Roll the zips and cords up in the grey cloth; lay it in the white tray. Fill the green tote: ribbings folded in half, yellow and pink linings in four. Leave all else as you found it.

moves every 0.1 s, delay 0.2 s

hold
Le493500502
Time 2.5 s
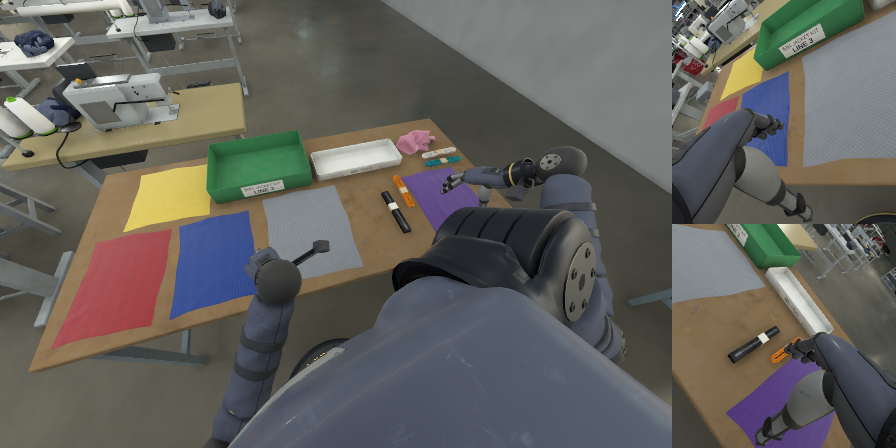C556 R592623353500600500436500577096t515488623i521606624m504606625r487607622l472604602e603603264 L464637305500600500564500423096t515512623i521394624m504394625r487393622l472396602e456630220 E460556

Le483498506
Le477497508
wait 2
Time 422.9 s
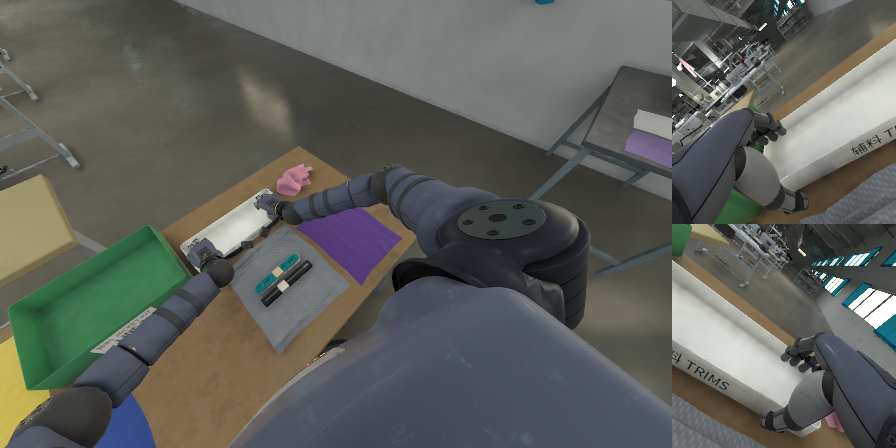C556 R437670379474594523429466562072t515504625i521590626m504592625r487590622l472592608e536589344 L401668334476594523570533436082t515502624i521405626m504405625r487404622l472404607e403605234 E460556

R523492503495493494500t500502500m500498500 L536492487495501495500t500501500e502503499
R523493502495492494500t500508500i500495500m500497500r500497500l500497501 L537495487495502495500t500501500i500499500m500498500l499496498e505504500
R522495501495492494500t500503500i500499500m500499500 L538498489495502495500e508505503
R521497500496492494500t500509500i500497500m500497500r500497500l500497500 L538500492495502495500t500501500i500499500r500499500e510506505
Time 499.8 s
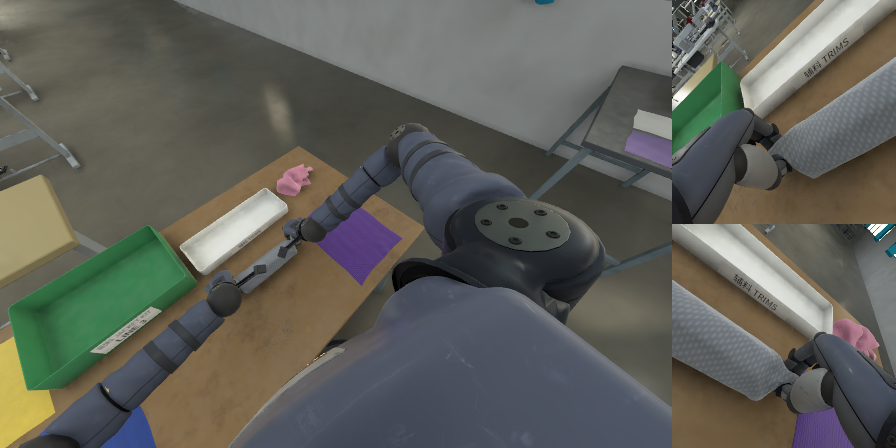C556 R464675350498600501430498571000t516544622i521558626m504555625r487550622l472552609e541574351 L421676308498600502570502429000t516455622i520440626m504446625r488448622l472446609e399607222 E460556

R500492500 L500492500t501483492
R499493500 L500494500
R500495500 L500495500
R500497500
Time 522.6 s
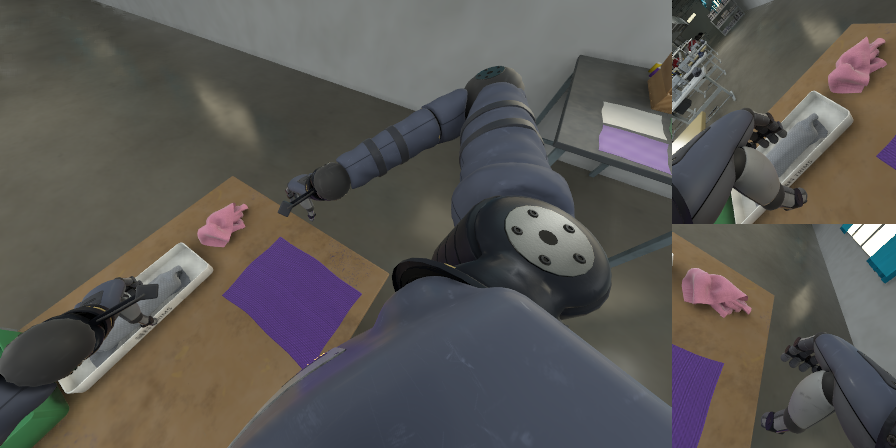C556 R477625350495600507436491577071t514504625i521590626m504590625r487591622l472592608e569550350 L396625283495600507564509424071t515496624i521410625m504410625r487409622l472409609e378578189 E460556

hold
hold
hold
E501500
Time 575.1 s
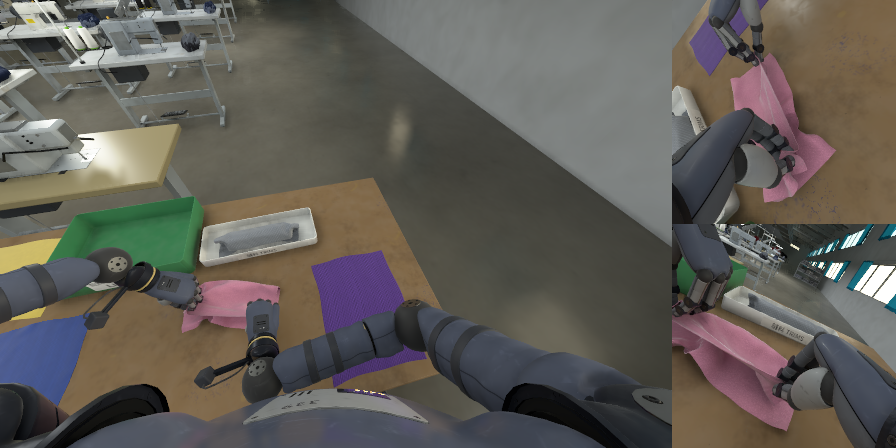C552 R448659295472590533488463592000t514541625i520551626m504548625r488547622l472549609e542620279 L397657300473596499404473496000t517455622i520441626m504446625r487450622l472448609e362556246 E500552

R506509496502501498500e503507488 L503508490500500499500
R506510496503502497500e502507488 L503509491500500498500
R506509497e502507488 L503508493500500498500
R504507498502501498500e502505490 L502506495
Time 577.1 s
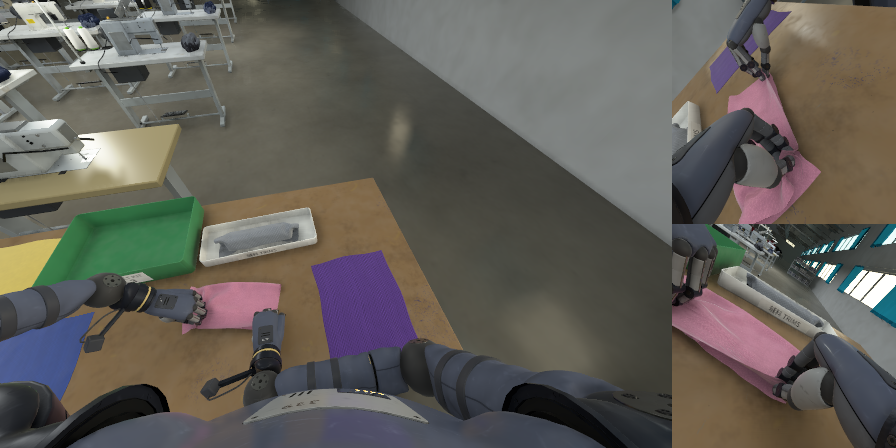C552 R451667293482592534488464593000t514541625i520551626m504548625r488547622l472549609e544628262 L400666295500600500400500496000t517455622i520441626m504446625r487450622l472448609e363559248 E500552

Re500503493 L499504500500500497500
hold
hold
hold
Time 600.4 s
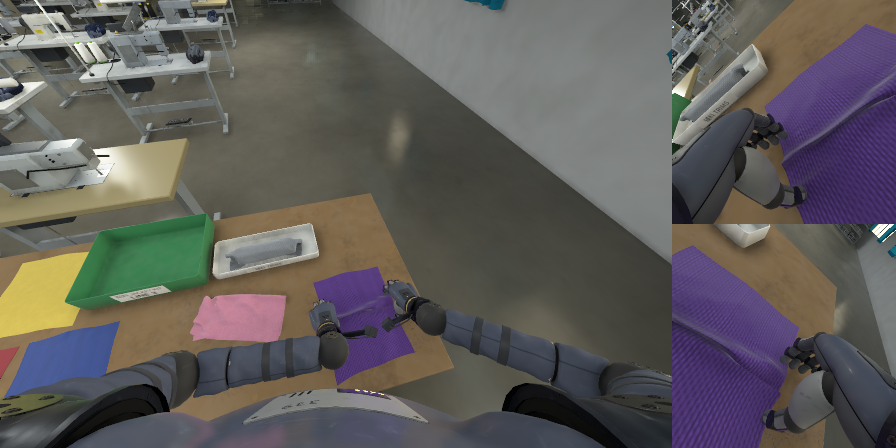C552 R548688313499600502475498597068t515506625i521588626m504589625r487589622l472590609e617606250 L496688299500600502525502403069t515495625i521411626m504411626r487410622l473409609e423628258 E500552

Rl500503499
Rm500503500 Lr500497500
hold
Rt500496500i500504500m500503500r500504500l500503499 L500500499t500503500i500497500m500496500r500497500l500497499
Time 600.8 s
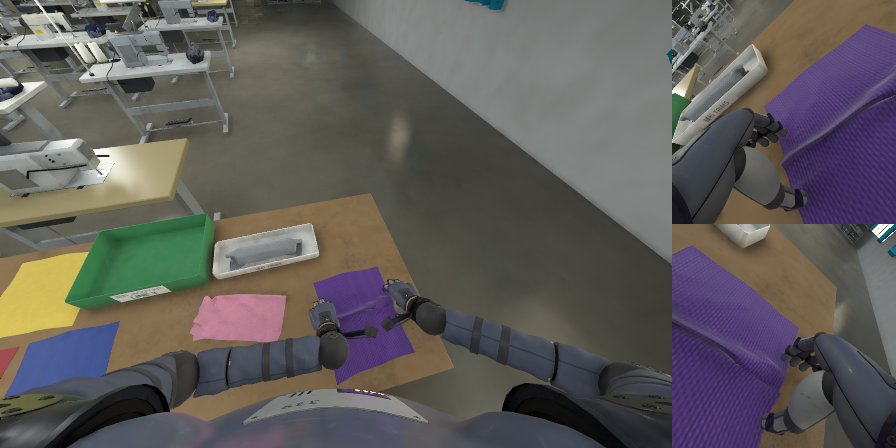C552 R548688313499600502475498597076t515502625i521592626m504592625r487593622l472594608e617606250 L496688299500600502525502403077t515499625i521407626m504407626r487407622l473406607e423628258 E500552

hold
Rm500503500
hold
Rt500496500i500504500m500504500r500504500l500504498 Lt500504500i500496500m501497500r500496500l499496498
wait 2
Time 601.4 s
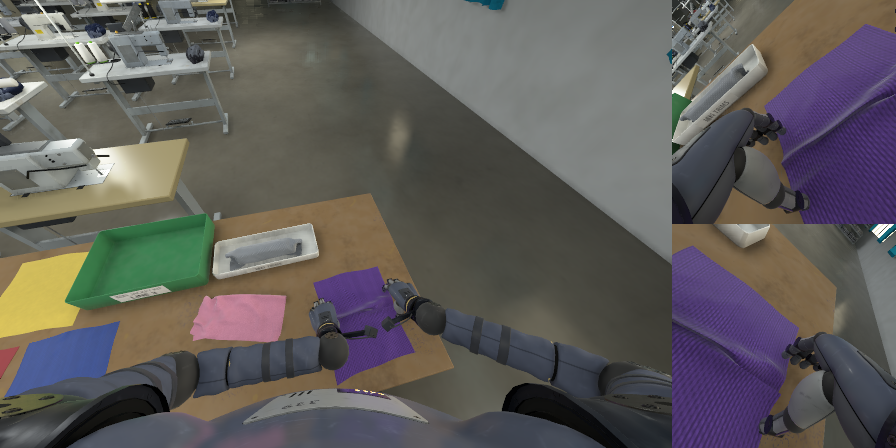C552 R548688313499600502475498597084t514497625i521597626m504596625r487597622l472596606e617606250 L496688299500600502525502403085t515503625i521403626m504403626r488403622l473404606e423628258 E500552

hold
Rt501497500i499503500m500504500r500503500l499504498 Lt500503500i500497500m500496500r500496500l499495498
L501500499
hold
Rl500502499
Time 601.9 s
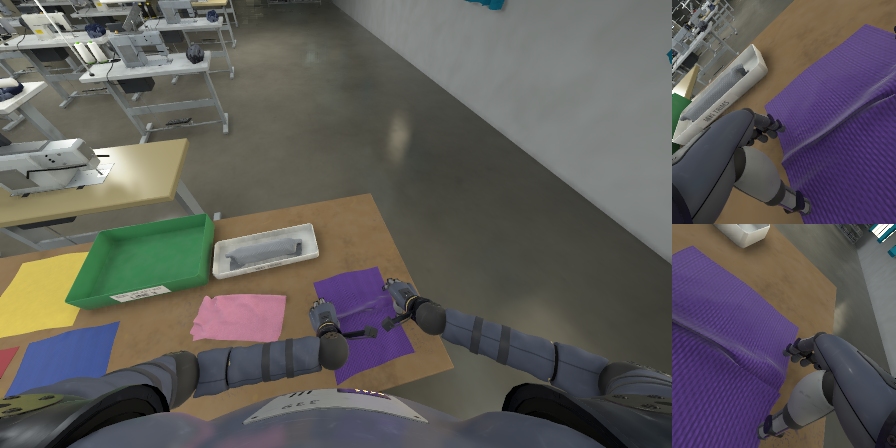C552 R548688313499600502475498597095t515492624i521602625m504602625r487602622l472600605e617606250 L496688299500600502525502403095t515508624i521398625m504398626r488397622l472399604e424628258 E500552

Rt500498499i500502499m500502500r500502500l500503498 Lt500502500i500499500m500498500r500498500l500498499
R500500501
Ri500501500l500502499 Lr500499500
hold
hold
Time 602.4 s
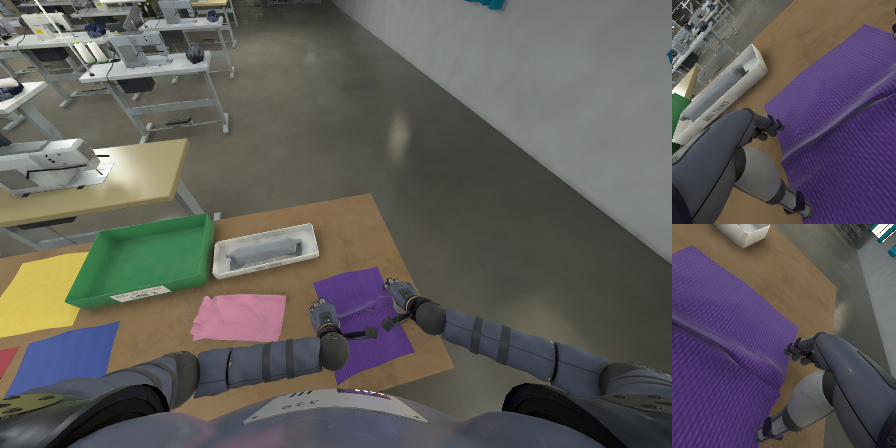C552 R548688314499600502475498597096t515490623i521604624m504604625r487604622l473601604e617606250 L496688298500600502525502403096t515510624i522397625m504396626r488395622l472397603e424628258 E500552

hold
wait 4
R500501500 L500500499l500501500
R500503500 L500502499
R500505500 L501505499
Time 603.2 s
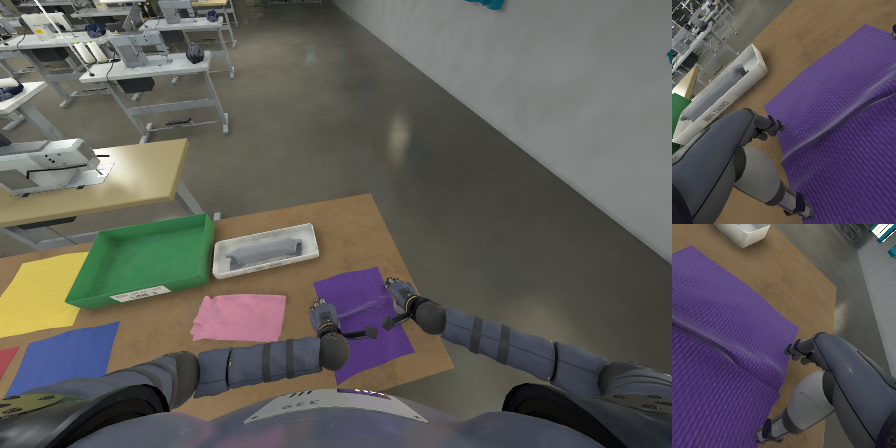C552 R548688314499600502475498597096t515490623i521604625m504604625r487604622l472603603e617606250 L496688298500600502525502403096t515510624i522397625m504396626r488395622l472397603e424628258 E500552

R500505500 L501506500
R500505500t500501501m500499500l500499500 L501506500m500501500r500501500
R500505500 L501505500
R500506499 L501505499l500500501
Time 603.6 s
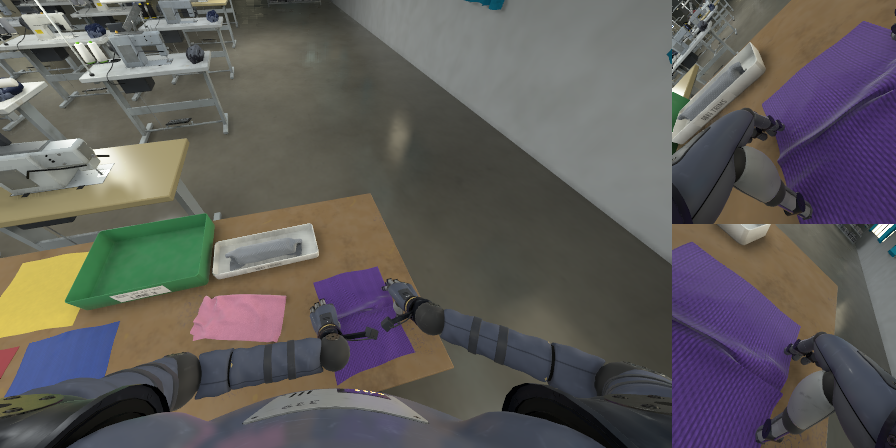C552 R548690314499600502475498597096t515490623i521604625m504604625r487604622l472602603e616607250 L497691298499600502525502403096t515510624i522397625m504396626r488396622l472397603e424628257 E500552

R500506499 L500505499
L500504499
hold
Lt500499500
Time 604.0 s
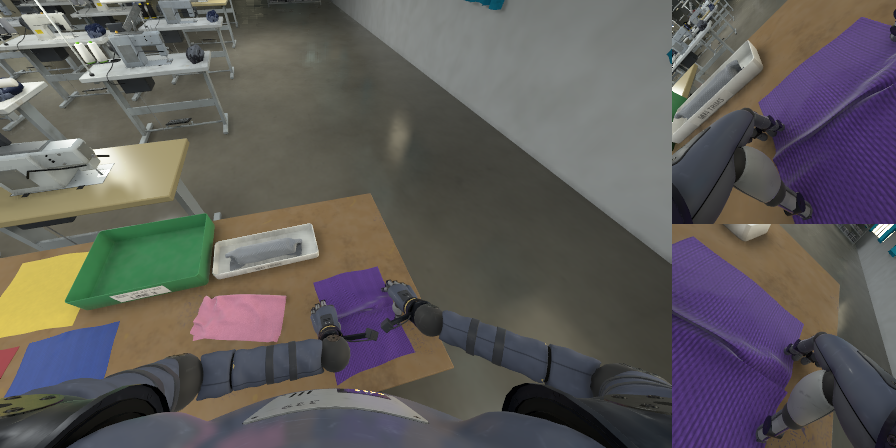C552 R548692314499600502475498597096t515491624i521604625m504603625r487604622l472602603e615608250 L497692298500600502525502403096t515510624i522397625m504396626r488396622l472397603e425628257 E500552

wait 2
R500502500
Lm499501500
R501502500
R501503500t500502500i500498500m501498500r500498500l500499501 L499503500t501497501i499502500m500503500r500502500
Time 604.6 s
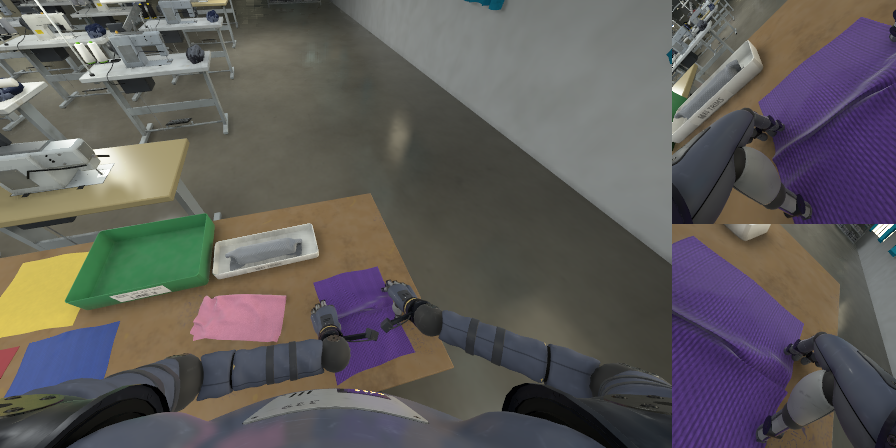C552 R548692314499600502475498597096t515490624i521604625m504603625r487604622l472602603e615608250 L497692298500600502525502403096t515510623i522397625m504396625r488396622l472398603e425628257 E500552

Rt500506501r500494500l500496503 Ll500501501
Rt500511502i500496501m500497500r500493500 Lm500504500
Ri500497501m500496500r500494500l500496502 Lt501496501i500497499
Rt500510502l500497501 Lt500495501i500497499m500504500r500502500l500502501
Ri500498501l500498501 Lt500493502i500496499m500502500r500505500l500503501
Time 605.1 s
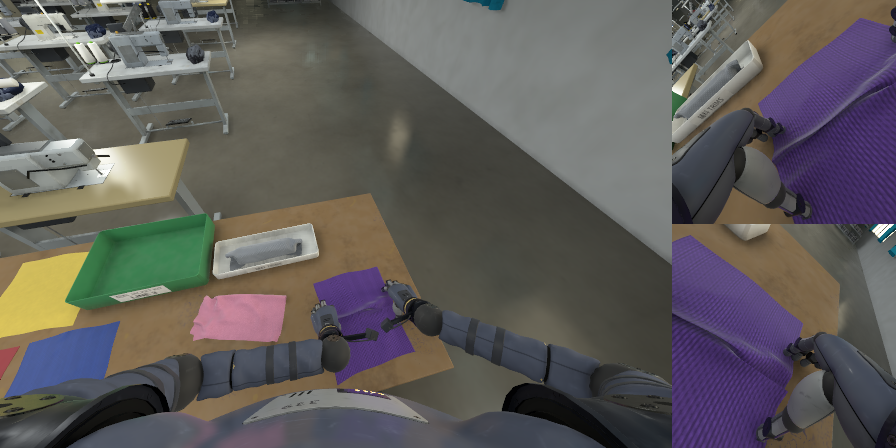C552 R548692314499600502475498597093t515493624i521601625m504602625r487598622l472599605e615608250 L497692298500600502525502403095t515510624i521402626m504398625r488398622l472399604e425628257 E500552

Rr500499500 Lt500487502i500501500m500503500
Rt501506501 Lt501481503i500504501m500504501
Rt501507501m500498501 L499503501t501480503i500506502m500505501
Rt501513502i500495501m500496501 Lt501480501i500507501m500505500r500502500l499498499
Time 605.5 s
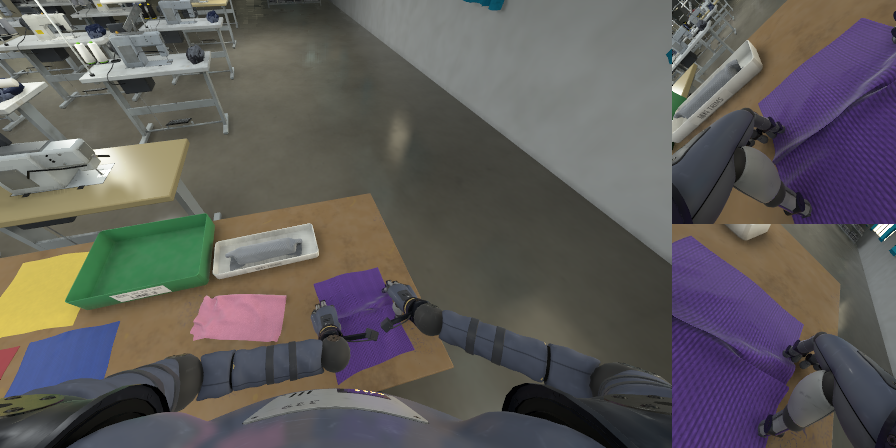C552 R548692314499600501475499597088t514496625i521599626m504600625r487596622l472597606e615608250 L497692298500600502525502403090t514505625i521401626m504400625r488402622l473405607e425628257 E500552

Rt501521502i500491502m500495501 Li500506501m500504500
Ri500492501m500495500 L498504502t501485500
Rt501518501 L498503502t501488499i500502499m500503500r500502500l499498499
R501504502i500497500r500499500 Lt501489499i500501499m500503500r500503500l499499500
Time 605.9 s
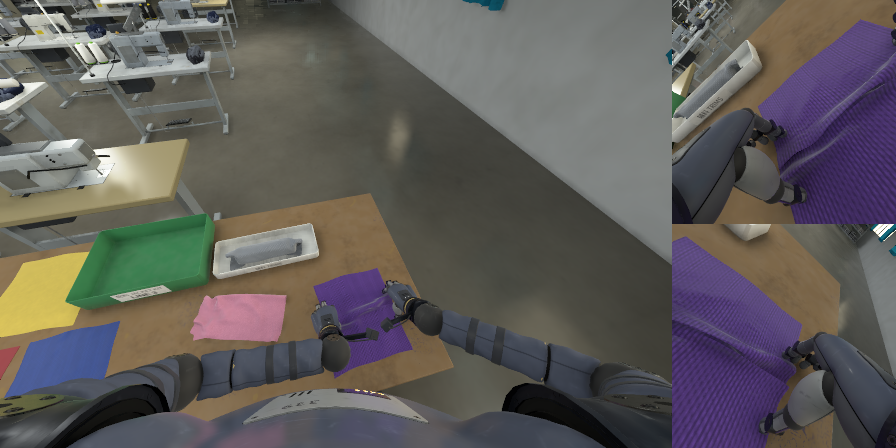C552 R548692314499600501475499597075t514504626i520592628m504595626r487596622l472596606e615608251 L497692298500600501525501403066t514490626i520411628m504406625r488404622l473407608e425628258 E500552

R501503501t501512499i500500499m500499500l500499500 Lt501491499i500501499m500504500r500504500l499500500
Ri500501499m500498500r500498500 L499503501t501491498i500504498m500507500r500508500l500504501
Rt501508499i500501499l500499501 Lt501494498i501504497m500507499r500509500l500507501
Rt501508499i500499498m500496500r500496500l500497501 Lt500500499i501502497m500504500r500506500l500504501
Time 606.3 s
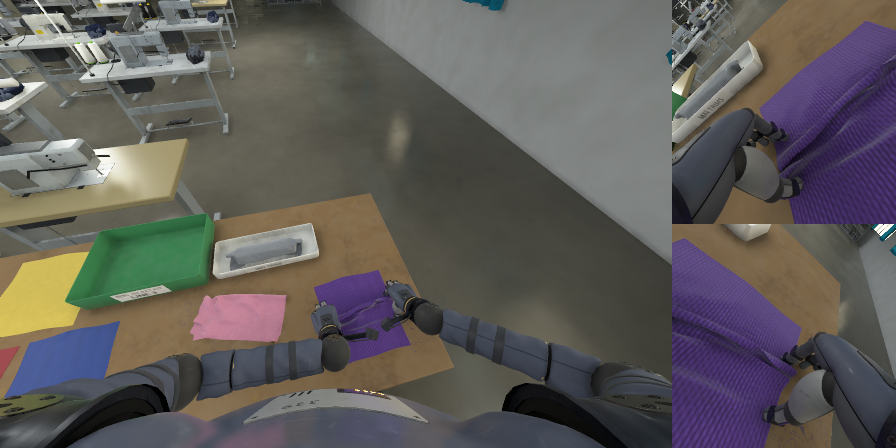C552 R548692314499600501475499597062t515513626i520586629m504594625r487595622l473595607e615607250 L497692298500600502525502403054t515481625i520415629m504410625r488408622l472407608e425628257 E500552

Rt501510498i500496497m500493499r500493500l500494502 Lt500512501i501497498m500499500r500499500l500499500
Rt501507498m500493500r500492500l500493502 Lt499518501i500494499m500496501r500496500l500496500
R500503501t500503499i501497498m500493500r500490500l500491502 Lt499519500m500496500r500496500
R500503501t500502499i501496499m500491500r500488500l500488501 Lt500517500l500499500
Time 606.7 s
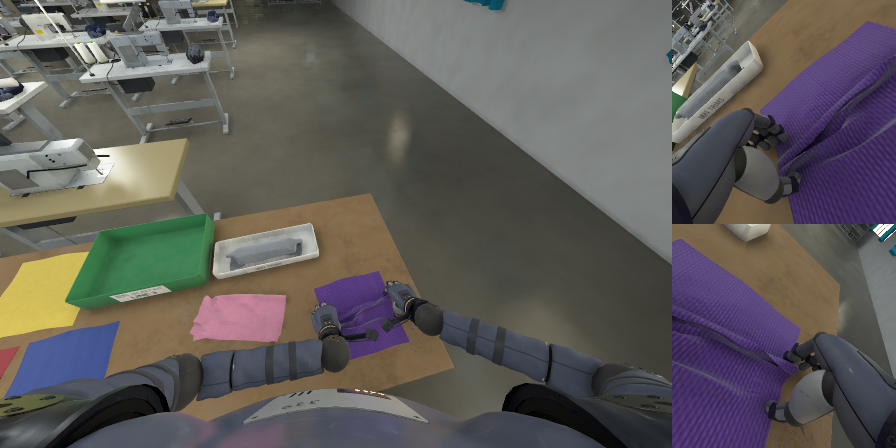C552 R548692314499600501475499597049t515521625i520582627m504588625r487590622l473591608e615607250 L497692298500600502525502403051t515480624i521415626m504414625r488413622l472411609e425628257 E500552

Rt500499500r500490500l500490500 Lt500512499i500499500l500499500
Rr500493500l500493500 Lt501509499
Rm500497500r500496500l500497500 Lt500501500i500501500m500502500r500501500l500501500
R500503500t500496501i500502500m500501500r500501500l500501501 L500502500t500492501i500504500r500506500l500505500
